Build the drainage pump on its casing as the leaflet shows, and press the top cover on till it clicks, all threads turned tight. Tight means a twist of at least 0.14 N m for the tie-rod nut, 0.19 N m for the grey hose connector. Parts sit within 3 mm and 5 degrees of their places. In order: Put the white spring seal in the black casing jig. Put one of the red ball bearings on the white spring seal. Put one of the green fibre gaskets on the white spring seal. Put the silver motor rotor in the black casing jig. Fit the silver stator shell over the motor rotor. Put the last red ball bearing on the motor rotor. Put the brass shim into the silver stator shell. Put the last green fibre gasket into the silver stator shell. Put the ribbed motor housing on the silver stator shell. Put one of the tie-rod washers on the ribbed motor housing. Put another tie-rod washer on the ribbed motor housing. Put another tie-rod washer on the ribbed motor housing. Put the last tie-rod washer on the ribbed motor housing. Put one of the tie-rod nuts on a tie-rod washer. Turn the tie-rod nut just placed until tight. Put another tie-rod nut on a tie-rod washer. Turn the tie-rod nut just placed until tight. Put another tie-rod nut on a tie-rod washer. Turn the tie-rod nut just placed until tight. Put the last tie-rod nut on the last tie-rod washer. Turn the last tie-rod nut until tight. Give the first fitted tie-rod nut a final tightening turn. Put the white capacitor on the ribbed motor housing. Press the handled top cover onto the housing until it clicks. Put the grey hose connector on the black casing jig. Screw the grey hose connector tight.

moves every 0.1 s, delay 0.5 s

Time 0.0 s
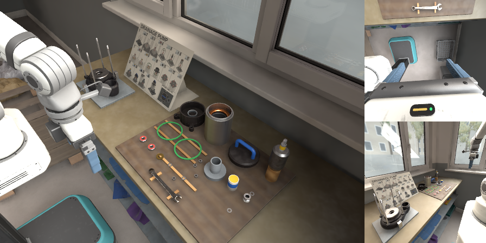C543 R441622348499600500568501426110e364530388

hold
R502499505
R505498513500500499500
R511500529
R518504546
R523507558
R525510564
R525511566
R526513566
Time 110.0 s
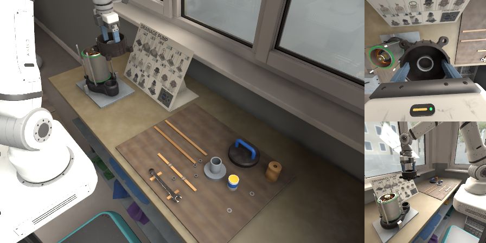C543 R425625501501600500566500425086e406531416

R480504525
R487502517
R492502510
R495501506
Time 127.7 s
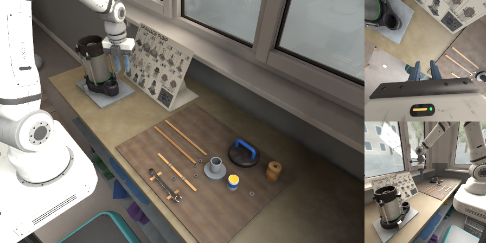C543 R444642470500600501598501482026e411526405

R551514456499503499500
R552515456499503499500
R552516456499503499500
R552516457500504499500
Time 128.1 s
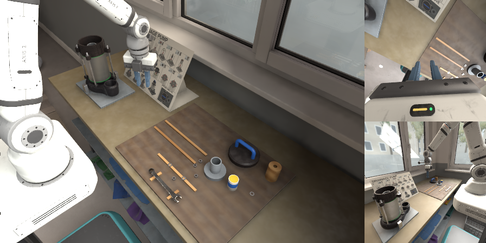C543 R469648449499600501597501477026e421526398

R551517457500504499500
R551518457499503500500
R551519457499503500500
R551519457499503499500
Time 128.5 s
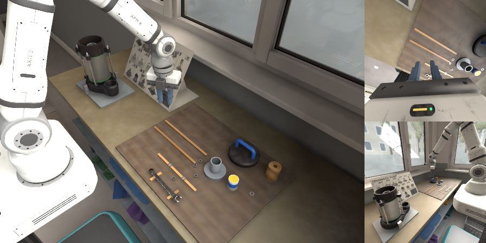C543 R490654430500600500596500472026e434530395

R551520457499503499500
R551522457500503499500
R551524458500503499500
R549525458499503499500
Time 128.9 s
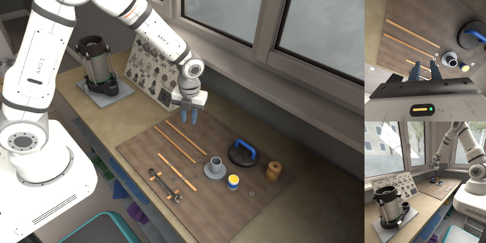C543 R511661412499600500594501467026e449537390

R548526459499503500500
R548530460500503500500
R545533462500503499500
R537534469499503499500
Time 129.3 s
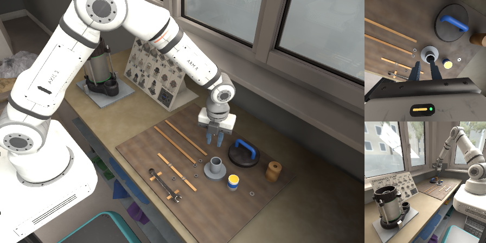C543 R532670393500600501593501463026e465548382

R528533478499502499500
R517527487
R508519495
R502509499
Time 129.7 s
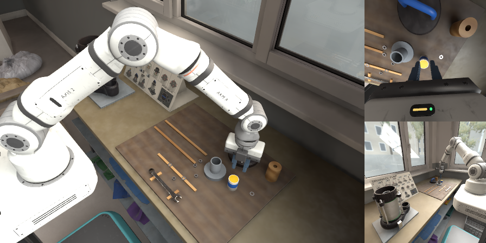C543 R550681378499600501591501459026e476560376

hold
hold
hold
R500505500
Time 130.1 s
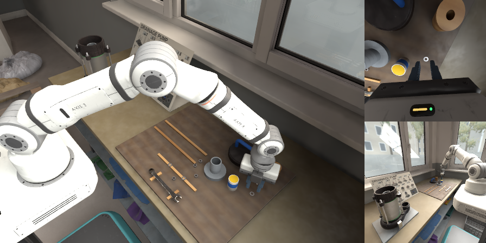C543 R560693369499600500590500457026e486576370

R500510499
R500513499
R500513499
R500510500
R500507500
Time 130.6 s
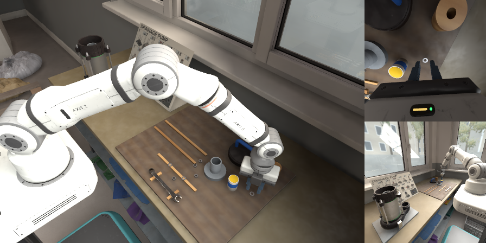C543 R560695369500600500590500457026e487578370

hold
hold
R500502500500500500487
hold
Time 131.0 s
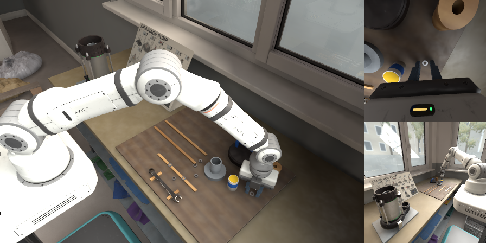C543 R560700369500600500590500457026e488581370

hold
hold
hold
hold
R500493500
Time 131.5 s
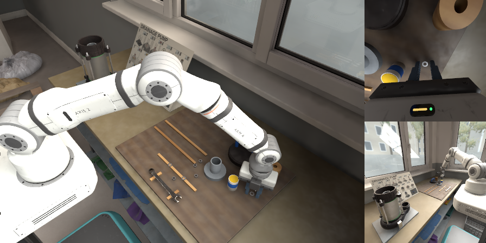C543 R560701369500600500590500457025e489582370

R498482502
R493466511
R485456522500499500500
R477454534500498500500
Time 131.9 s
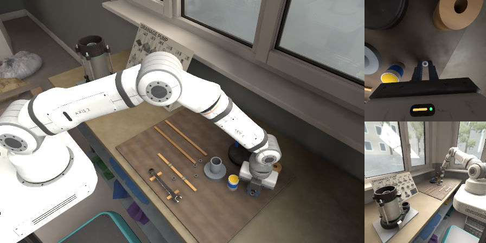C543 R560701369500600500590500457015e489582370

R470458543500498500500
R466464549500497500500
R464469551500497501500
R463473552501497501500
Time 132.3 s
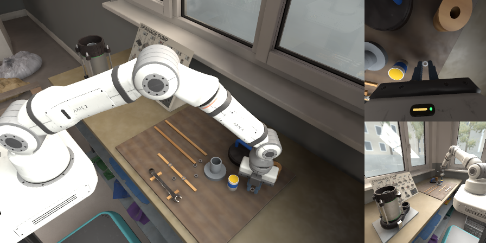C543 R559694371500600500590500457015e486576371

R462475552501497501500
R461476553500497501500
R460478553500497500500
R459480553501497500500
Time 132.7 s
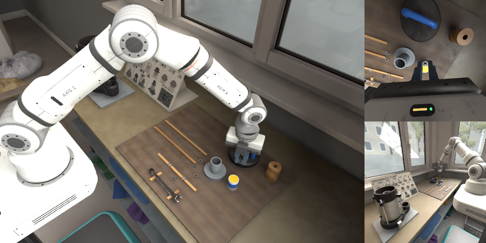C543 R545674391501600499592499460015e471555383

R459480552501497501500
R459481552500497501500
R458483553500497501500
R456484553501497501500
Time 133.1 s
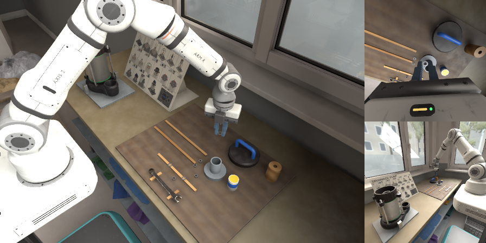C543 R531665410500600500593500464015e462547391

R456484551501497501500
R456485551500497500500
R456485551500497500500
R455486551501497501500
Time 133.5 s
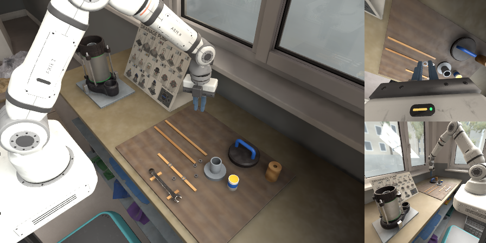C543 R511655436500600499595499469015e446538401

R454486550501497501500
R453487550500496501500
R453488550500496500500
R453489549501497500500
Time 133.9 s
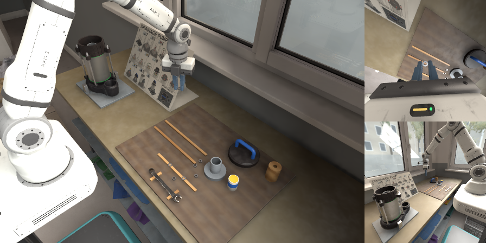C543 R492648458501600499596499473015e435535409

R452489549501497501500
R451489548500497501500
R451491548500497501500
R451491547501497501500
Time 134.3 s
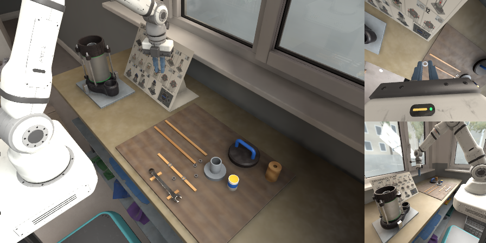C543 R475643477500600499597500477015e428535414

R450491547501497500500
R449492546501497500500
R449493546500497501500
R449494545500497501500
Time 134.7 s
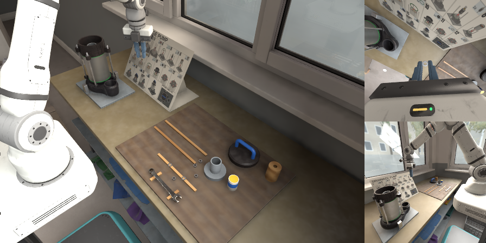C543 R452638501500600499598499482015e418539426

R448496545501496500500
R448497544501496500500
R450498542500497501500
R458502535500498501500
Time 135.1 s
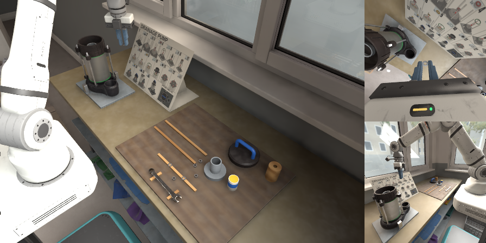C543 R430634521500600500599499487015e410546438

R466505527501498500500
R477505518
R486507511
R494508506
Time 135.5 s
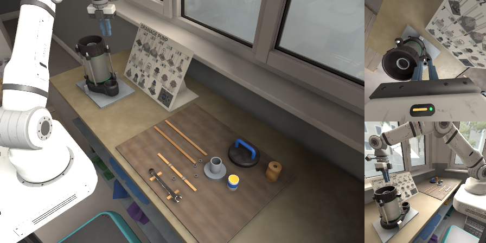C543 R408632541500600500600500492015e400559452

R498507502
hold
hold
hold
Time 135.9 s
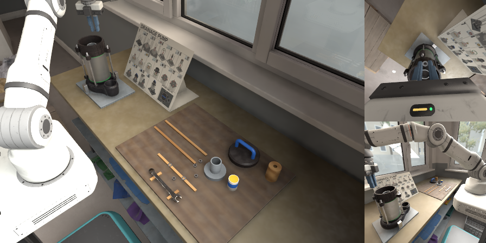C543 R395635552501600500600499494015e395571459

R501505499
R502510498
R501514498
R500515499
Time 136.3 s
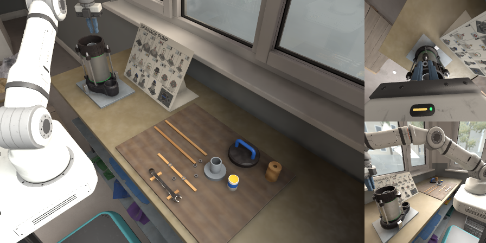C543 R394637553500600500600500494015e395572459

R500512500
R500508500
hold
R500501499
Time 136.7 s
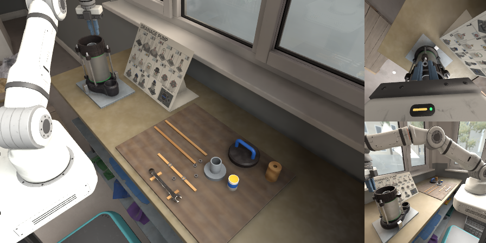C543 R395641552500600500600500494015e395571459

hold
hold
R500504500
R501508500
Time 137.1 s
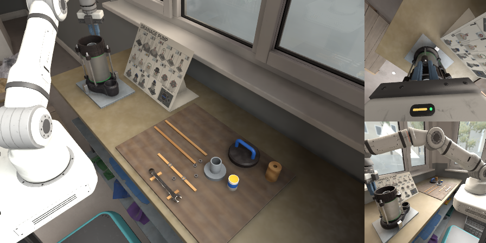C543 R395644552500600500600500494015e395572460

R501510500499499500497
R501508500499500500510
R501506500500500500506
R501505500500500500500
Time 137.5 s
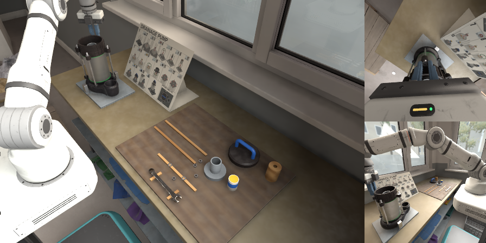C543 R395644552500600501600500494015e395572459

hold
R500499500
hold
hold
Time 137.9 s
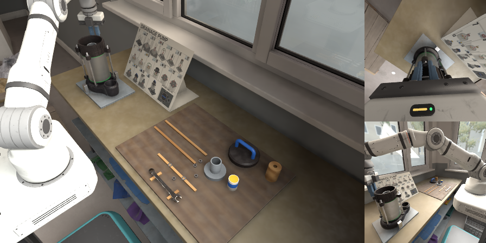C543 R395648552500600500600500495023e395573460

hold
hold
hold
R500491500
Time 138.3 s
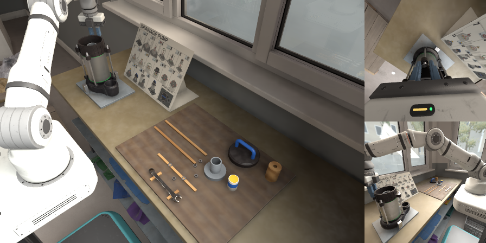C543 R395648552500600500600500495021e395573460

R500481499500500500504
R501468498
R503461495500501500500
R509462484500503500500
R517471471500504500500
R526483458500506500500
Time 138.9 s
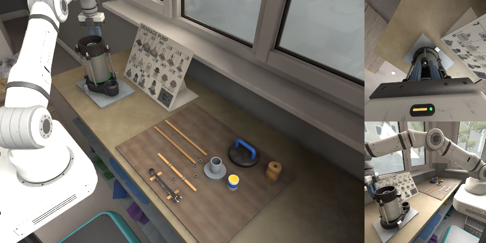C543 R395645552500600500600500495021e395572460

R532494449500508500500
R534504445499508500500
R534509444499508500500
R534514445499509500500
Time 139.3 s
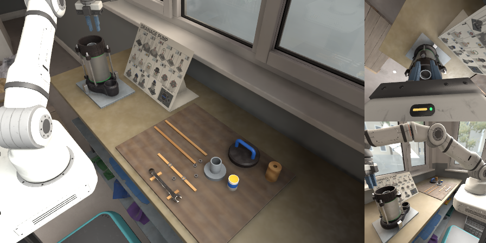C543 R398631548500600500600500492025e397561453

R534517445499509500500
R533519445500508500500
R533521446500508500500
R533521447499508499500
